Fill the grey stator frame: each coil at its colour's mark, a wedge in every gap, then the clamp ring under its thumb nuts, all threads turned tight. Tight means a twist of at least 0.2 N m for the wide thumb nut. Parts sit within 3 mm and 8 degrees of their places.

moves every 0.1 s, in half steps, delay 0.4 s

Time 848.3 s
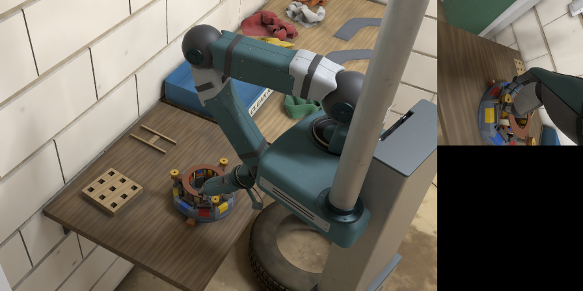C543 R512777489500595531400498504017t514532624i525563625m507566624e499651494

R501498504489516503500t507531486
R500498506489518503500
R500498506489518503500t509531486
R500498506489518503500
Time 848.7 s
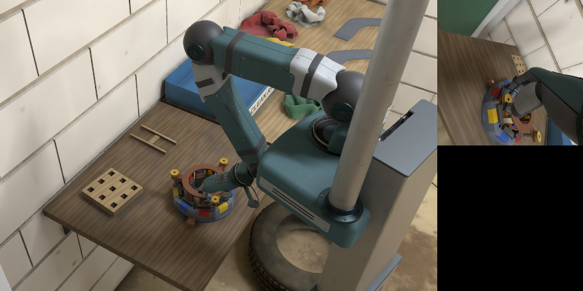C543 R512777489502597522401498515017t513532623i524563625m506565624e500649496

R502498507489518503500
R502498507488520505500
R502498509488520505500t511531486
R502498509490520505500
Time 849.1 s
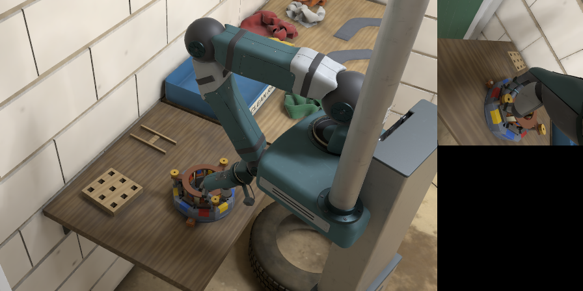C543 R512777489502599514404498527016t511533623i524562625m506565624e500647497

R503498509490518505500t513532485
R504500507493516504500
R502500507495512503500
Rt515532485i496483493m500485494
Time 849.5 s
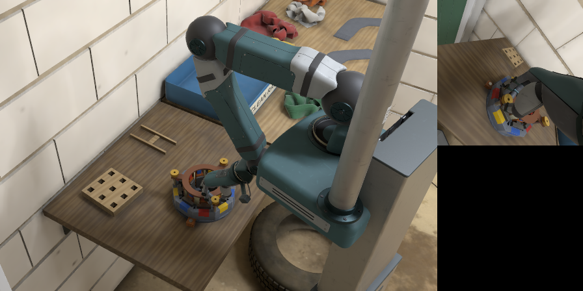C543 R512777489501600505408499539016t510533623i524561625m506565624e501647498

hold
R502498507500502500500
hold
R500500500500500500500t516532485
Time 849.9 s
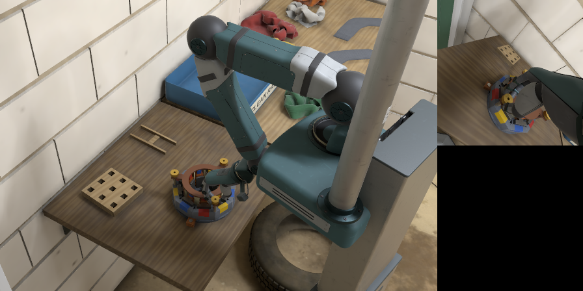C543 R512777489498600500412498547015t509533623i525562625m506565624e502647499

hold
R501500502
hold
Rt492519491i498487495m499487495
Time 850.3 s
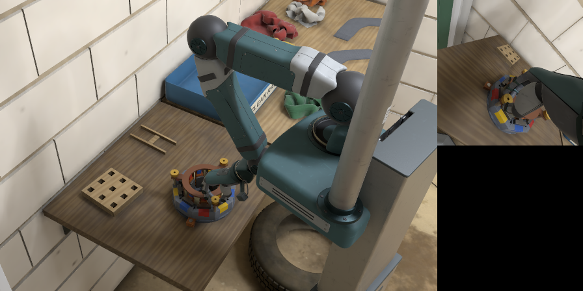C543 R512777489498600500412498547016t510533623i524562625m507565624e502647499

Rt491510496i499486495m499488496
Rt491510496
Rt494509495i498485495m499488495
R512500502t493503498i498490496m500491496
